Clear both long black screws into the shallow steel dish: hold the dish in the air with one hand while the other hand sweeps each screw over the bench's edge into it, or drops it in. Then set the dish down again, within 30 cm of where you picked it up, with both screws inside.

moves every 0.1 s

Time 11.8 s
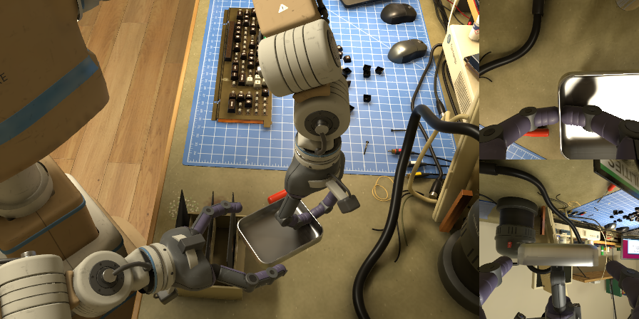C552 R507662339579539547449499586099t500442646i500558647e395628299 L527667350505600492414500449000t500508629i500494630e507585406

R515506510t500506501i500486501
R507503505t500496499i500502499
Rt500497499i500504499
hold
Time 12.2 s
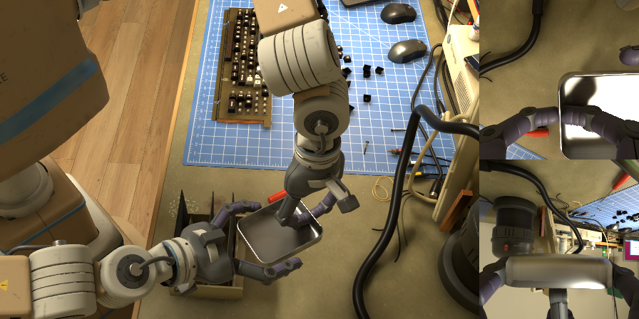C552 R511664342579539547449500586094t500443646i500553647e399628305 L527667350505600492414500449000t500508629i500494630e507585406

Rt500506500i500495499
Rt500514500i500489500
Ri500488500
R498498501t500503500i500495500
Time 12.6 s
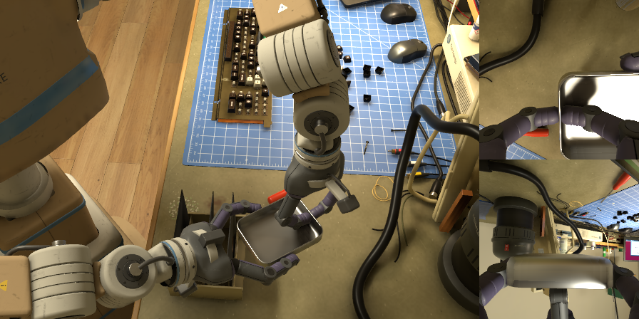C552 R511664342579539547450500586081t500451646i500549647e399628305 L527667350505600492414500449000t500508629i500494630e507585406

Rt500512500i500479499
Rt500524498i500463494
Rt500530496i500457491
Rt500532494i500455488
Rt500533494
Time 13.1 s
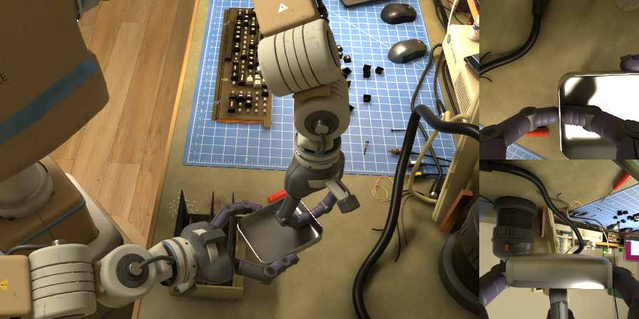C552 R512664342579539546450500586078t500452646i500547647e399628305 L527667350505600492414500449000t500508629i500494630e507585406

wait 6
Lt500492495i500513492
Lt500499500i500501500
Lt500502500i500498500
Lt500504500i500496500
Lt500507500i500492499
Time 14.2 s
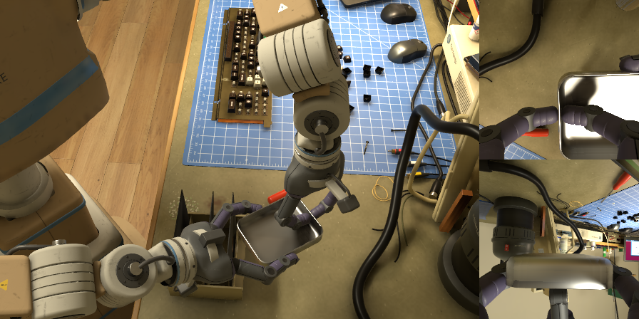C552 R512664342579539546450500586078t500452646i500547647e399628305 L527667350505600492414500449002t500511630i500492631e507585406

R497498500 Lt500506500i500492500
R497498500 Lt500502500i500495500
hold
L498491502t500501500i500499500
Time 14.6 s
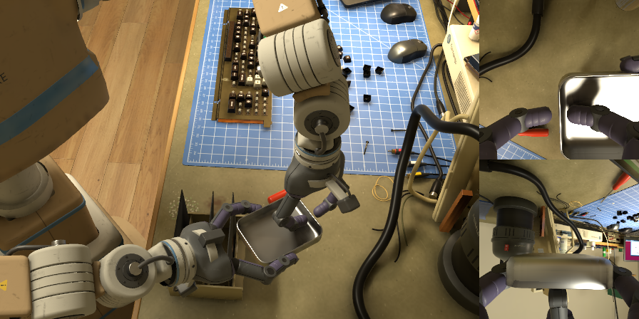C552 R511664342579539547450500586078t500452646i500547647e399628305 L527667350504600492414500449014t500516630i500485630e507585406

L499478505500498499500e494486500
L505475519500495498500i500499500e498482515
L512485540499491496500
L519498555498489496500
